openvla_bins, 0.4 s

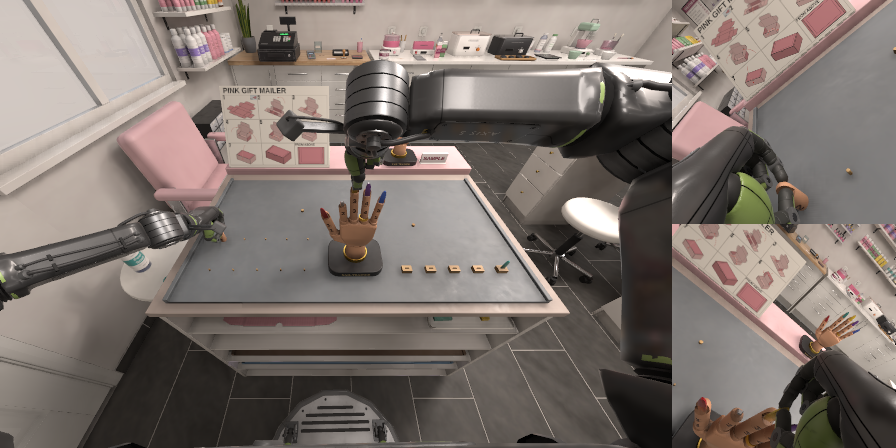R 41 -84 456, 6 62 78, 2 -78 62, 0, tips 17 38 106, 19 51 108, 6 45 63, -10 43 56, -22 42 51. L -349 26 681, -1 53 85, 3 85 -53, 0, tips 18 -34 107, 19 -55 109, 6 -43 74, -10 -40 66, -21 -39 60. Base. Head -1 46. Camera 543, 0 -70 -72

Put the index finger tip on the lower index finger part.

128 137 136 127 130 133 0 128 128 128 128 128 128 128 128 128 128 128 128 128 128 128 128 128 128 128 128 128 0 129 125 126 129 131 125 128 128 126 128 128 126 128 128 126 128 128 128 128 128
